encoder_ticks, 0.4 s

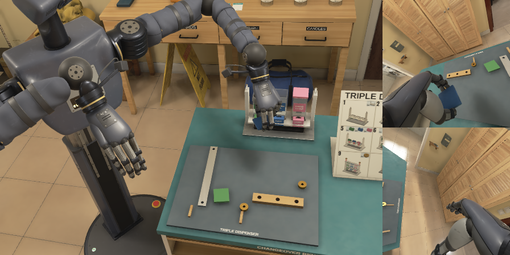R joints 111 30 -79 112 -101 98 -100, 484 -58 445, 0 0 -100, 100 0 0, 96, tips 15 -12 123, 21 106 124, 4 106 125, -13 107 122, -28 104 102. L joints 76 91 -85 109 92 -44 -8, 471 423 208, 0 0 -100, -91 40 0, 46, tips 15 -16 125, 24 -76 125, 7 -77 125, -10 -43 56, -22 -42 51. Torso joints 835. Base. Camera 1115 -274 1123, -60 39 -70, 63 77 -12
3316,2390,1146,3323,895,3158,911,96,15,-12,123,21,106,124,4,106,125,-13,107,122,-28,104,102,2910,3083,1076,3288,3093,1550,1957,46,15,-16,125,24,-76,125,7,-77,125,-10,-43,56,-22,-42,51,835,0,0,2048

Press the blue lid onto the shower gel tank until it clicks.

3319,2389,1148,3319,898,3160,907,96,15,-12,123,21,106,124,4,106,125,-13,107,122,-28,104,102,2916,3154,1071,3100,3405,1434,1468,31,17,-53,114,22,-56,120,6,-58,119,-10,-43,56,-22,-42,51,832,0,0,2048
